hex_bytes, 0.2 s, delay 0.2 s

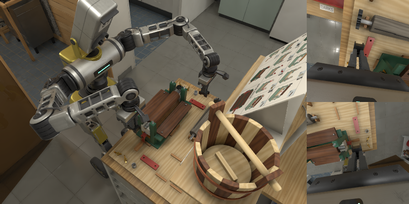R -94 775 500, 0 100 0, -61 0 -79, 9. L 259 939 821, 0 100 0, -61 0 -79, 9. Base. Camera 1932, -2 79 62, 100 2 0

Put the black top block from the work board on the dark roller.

80070E8007F481B7E7FF5751916635800800800FFF800800800
